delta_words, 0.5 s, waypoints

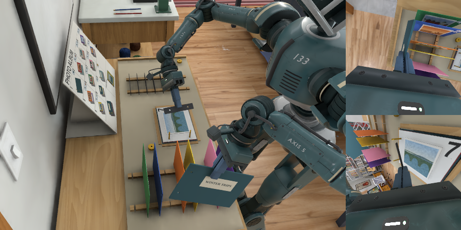R 62 795 875, 27 61 -75, -36 78 51, 1. L 143 649 457, -35 92 -18, -16 14 98, 3. Base. Camera 884, 4 70 72, 100 -5 0

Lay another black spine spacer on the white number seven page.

R right 4 down 10 near 72 tipnear 8 cw 15 tipright 10 close 1 L right 0 close 3 B500500500
